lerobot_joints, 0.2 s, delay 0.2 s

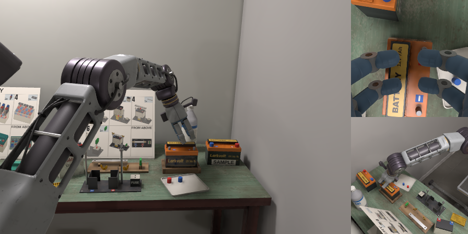R joints -65 46 54 -23 69 156, 720 653 117, 42 4 -91, 10 -99 1, 18, tips 18 -18 131, 18 17 131, -18 18 131, -18 -18 131. Torso joints 212. Camera 565 -303 454, 11 96 -25, 99 -10 4
{"j1.pos": -65.4, "j2.pos": 45.5, "j3.pos": 54.2, "j4.pos": -23.3, "j5.pos": 68.9, "j6.pos": 155.9, "grip.pos": 15, "thumb_x.pos": 18.4, "thumb_y.pos": -17.8, "thumb_z.pos": 131.1, "index_x.pos": 18.4, "index_y.pos": 16.7, "index_z.pos": 130.7, "middle_x.pos": -18.4, "middle_y.pos": 17.6, "middle_z.pos": 130.7, "ring_x.pos": -18.4, "ring_y.pos": -17.5, "ring_z.pos": 130.5, "t1.pos": 212.3}

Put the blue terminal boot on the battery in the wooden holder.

{"j1.pos": -62.1, "j2.pos": 31.6, "j3.pos": 81.3, "j4.pos": -20.8, "j5.pos": 48.7, "j6.pos": 140.0, "grip.pos": 16, "thumb_x.pos": 18.4, "thumb_y.pos": -18.5, "thumb_z.pos": 131.1, "index_x.pos": 18.4, "index_y.pos": 18.0, "index_z.pos": 130.7, "middle_x.pos": -18.4, "middle_y.pos": 18.2, "middle_z.pos": 130.9, "ring_x.pos": -18.4, "ring_y.pos": -17.9, "ring_z.pos": 130.7, "t1.pos": 212.5}
